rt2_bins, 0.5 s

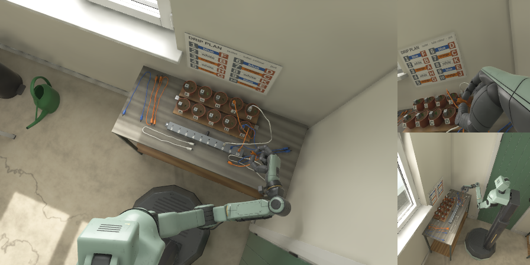R 530 -284 258, 29 76 -57, 96 -23 18, 1, tips 23 40 128, 25 67 131, 8 54 76, -14 51 68. Base. Camera 231 -148 1519, 22 10 -97, 38 -92 0

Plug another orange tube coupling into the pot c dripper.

0 141 99 215 172 107 106 255 129 129 127 128 126 127 128 128 128 128 128 128 128 128 128
